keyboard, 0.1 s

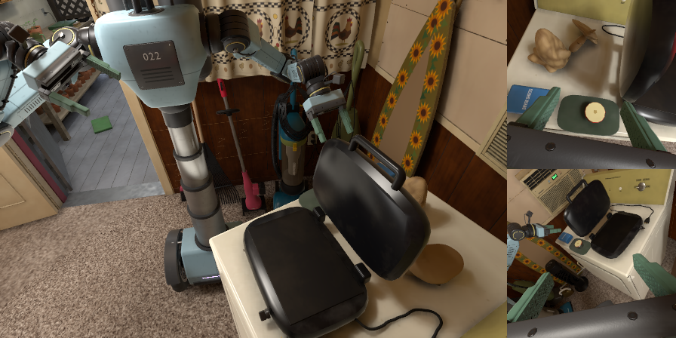R -356 237 565, 84 52 -14, -31 25 -92, 110. L 211 467 681, 30 69 -66, -92 2 -39, 84. Camera 702, -5 65 76, 100 7 0

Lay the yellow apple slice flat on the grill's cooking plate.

L> a8 f23 w1 q1
